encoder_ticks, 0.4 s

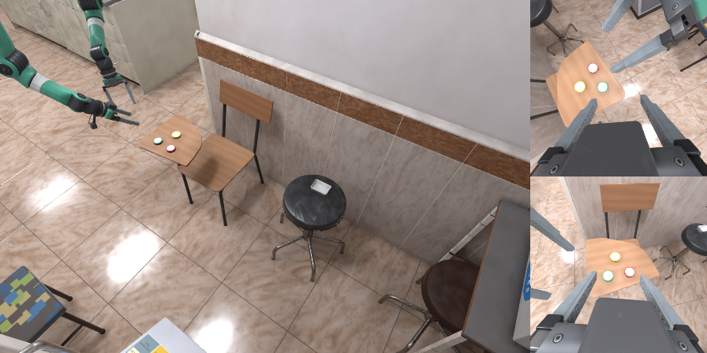R joints -14 -15 64 64 -29 -93, 206 -40 917, 40 55 -73, 81 -59 1, 80. L joints -63 -23 85 -12 -40 28, 123 35 923, 30 -28 -91, -68 -73 0, 80. Torso joints 580. Base. Camera 1110 -948 1880, -17 59 -79, 97 26 -2
1892,1880,2774,2780,1716,987,80,1335,1792,3015,1907,1592,2362,80,580,0,0,2048

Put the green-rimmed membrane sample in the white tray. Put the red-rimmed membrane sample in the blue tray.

1890,1878,2776,2781,1717,987,80,1329,1791,3015,1906,1591,2368,80,580,78,1,2123
